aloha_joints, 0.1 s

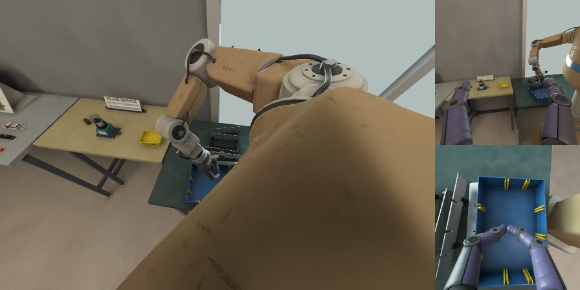R joints 80 26 -124 109 -70 3 53, 184 -273 114, -41 -17 -90, -47 88 5, 0, tips 0 -7 144, 0 5 145. L joints 4 64 34 97 -81 53 134, 343 358 503, 33 -94 -7, -94 -33 -3, 126, tips 0 75 146, 0 -74 147. Torso joints 711. Base. Head -58 56. Camera 52 -58 708, 30 -48 -83, -85 -53 0
[0.069, 1.118, 0.594, 1.698, -1.408, 0.926, 2.337, 1.00, 0.000, 0.075, 0.146, 0.000, -0.074, 0.147, 1.405, 0.449, -2.162, 1.909, -1.217, 0.044, 0.932, 0.00, 0.000, -0.007, 0.144, 0.000, 0.005, 0.145, 0.711, 0.000, 0.000, 0.000, -1.011, 0.975]

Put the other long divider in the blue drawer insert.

[0.069, 1.118, 0.594, 1.699, -1.408, 0.926, 2.337, 1.00, 0.000, 0.075, 0.146, 0.000, -0.074, 0.147, 1.405, 0.451, -2.167, 1.889, -1.222, 0.054, 0.922, 0.08, 0.000, -0.017, 0.145, 0.000, 0.017, 0.147, 0.711, 0.000, 0.000, 0.000, -1.008, 0.974]
